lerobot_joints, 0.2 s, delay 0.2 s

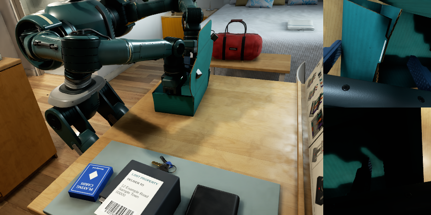R joints 96 26 -104 98 -87 77 -110, 450 -74 15, 1 0 -100, 2 -100 0, 21. L joints 96 44 -97 107 -80 73 -115, 439 119 68, 1 -25 -97, 5 -97 25, 110. Torso joints 346. Base. Camera 743 -763 450, -39 77 -51, 91 41 -8
{"right_j1.pos": 95.8, "right_j2.pos": 25.8, "right_j3.pos": -104.5, "right_j4.pos": 98.1, "right_j5.pos": -86.9, "right_j6.pos": 77.1, "right_j7.pos": -109.6, "right_grip.pos": 19, "left_j1.pos": 96.4, "left_j2.pos": 43.8, "left_j3.pos": -96.8, "left_j4.pos": 107.4, "left_j5.pos": -80.1, "left_j6.pos": 73.1, "left_j7.pos": -114.8, "left_grip.pos": 100, "t1.pos": 346.0, "forward.pos": 0.0, "left.pos": 0.0, "turn_left.pos": 0.0}

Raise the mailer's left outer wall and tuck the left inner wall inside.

{"right_j1.pos": 94.7, "right_j2.pos": 25.7, "right_j3.pos": -105.2, "right_j4.pos": 97.7, "right_j5.pos": -87.8, "right_j6.pos": 75.8, "right_j7.pos": -109.7, "right_grip.pos": 19, "left_j1.pos": 95.0, "left_j2.pos": 43.5, "left_j3.pos": -91.5, "left_j4.pos": 107.0, "left_j5.pos": -75.5, "left_j6.pos": 67.8, "left_j7.pos": -115.3, "left_grip.pos": 100, "t1.pos": 345.1, "forward.pos": 0.0, "left.pos": -0.1, "turn_left.pos": 0.0}
